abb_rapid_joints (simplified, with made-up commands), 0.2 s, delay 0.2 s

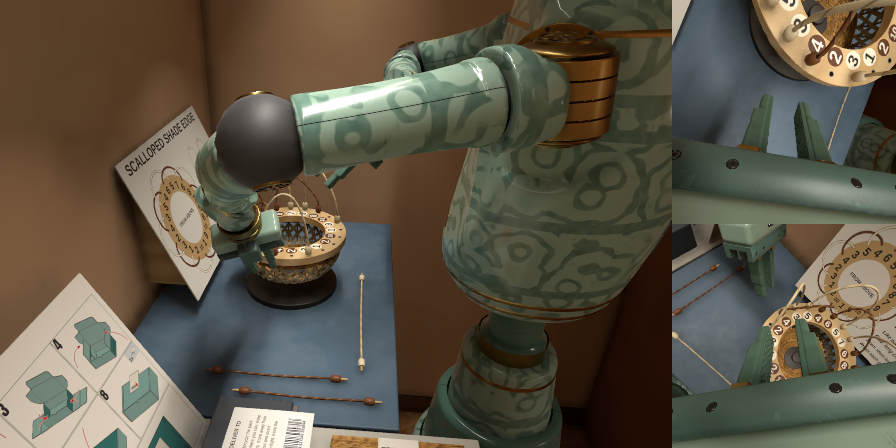R joints 73 35 -94 137 50 -86 58, 377 -15 291, 57 45 -69, 82 -37 44, 24. L joints 87 33 -120 89 125 -40 -16, 457 96 150, -1 -51 -86, -89 -39 25, 24. Torso joints 450. Base. Camera 102 841 651, 25 -85 -46, -96 -29 3
T_ROB_R: MoveAbsJ [73.0,34.9,-93.8,136.9,49.8,-86.0,58.2], v10, fine, tool0;
T_ROB_R: g_MoveTo 24.2;
T_ROB_L: MoveAbsJ [86.7,33.4,-119.6,88.9,124.8,-39.8,-16.0], v10, fine, tool0;
T_ROB_L: g_MoveTo 23.6;
Set_torso [450.2];
Set_base [0.0,0.0,0.0];

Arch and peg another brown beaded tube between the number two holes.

T_ROB_R: MoveAbsJ [80.9,23.2,-94.4,133.5,57.3,-102.4,57.9], v300, fine, tool0;
T_ROB_L: MoveAbsJ [90.0,30.8,-125.8,89.1,126.8,-44.5,2.0], v150, fine, tool0;
Set_base [0.0,0.2,0.0];
